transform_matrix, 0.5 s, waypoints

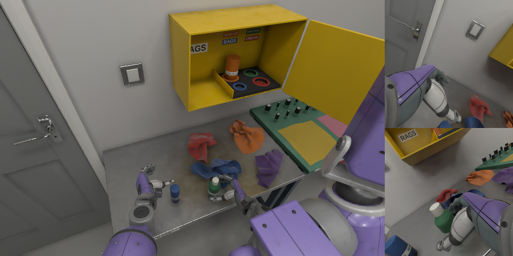R 376 122 65, 57 67 -47, 76 -65 0, 80, tips 15 -1 124, 21 94 125, 4 94 125, -12 95 122. L 450 316 173, 43 -75 -50, -87 -50 0, 80, tips 15 1 125, 21 -94 125, 4 -94 125, -13 -95 122. Base. Camera 29 384 824, 65 -29 -70, -38 -92 2
right matrix: 0.305 0.764 0.569 0.376 0.359 -0.645 0.674 0.122 0.882 -0.001 -0.471 0.065; gripper: 0.080; thumb: 0.015 -0.001 0.124; index: 0.021 0.094 0.125; middle: 0.004 0.094 0.125; ring: -0.012 0.095 0.122
left matrix: 0.249 -0.866 0.434 0.450 -0.433 -0.501 -0.750 0.316 0.866 -0.001 -0.499 0.173; gripper: 0.080; thumb: 0.015 0.001 0.125; index: 0.021 -0.094 0.125; middle: 0.004 -0.094 0.125; ring: -0.013 -0.095 0.122
base: 0.000 0.000 0.000

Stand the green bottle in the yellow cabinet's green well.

right matrix: 0.305 0.764 0.568 0.378 0.360 -0.645 0.674 0.125 0.881 -0.001 -0.472 0.063; gripper: 0.070; thumb: 0.015 0.004 0.124; index: 0.021 0.089 0.125; middle: 0.004 0.089 0.125; ring: -0.012 0.091 0.122
left matrix: 0.249 -0.866 0.434 0.450 -0.432 -0.501 -0.750 0.316 0.867 -0.001 -0.499 0.172; gripper: 0.081; thumb: 0.015 0.001 0.124
